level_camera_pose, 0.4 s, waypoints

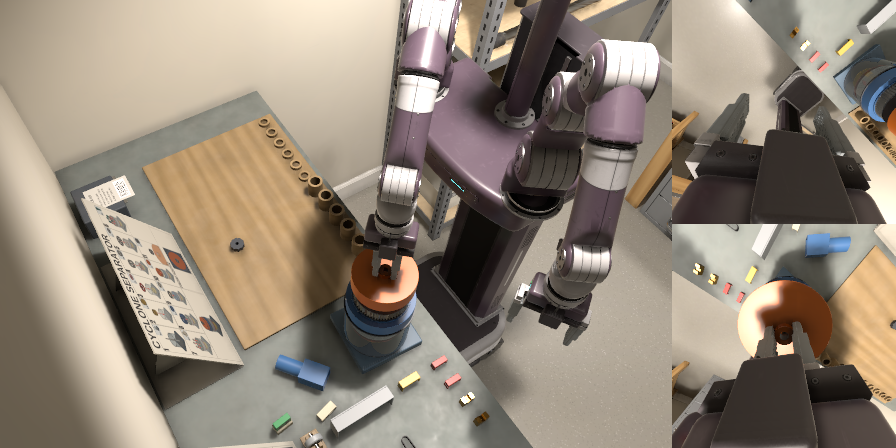R 111 1021 595, -3 98 -17, -98 1 22, 25. L 384 992 464, 0 100 -1, -90 0 44, 94. Base. Camera 1313, 1 82 57, 100 -1 0
R528755399497598483402501522025 L596748366500600499410500544094 B500500500

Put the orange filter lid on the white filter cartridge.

R528766399497598483403501523000
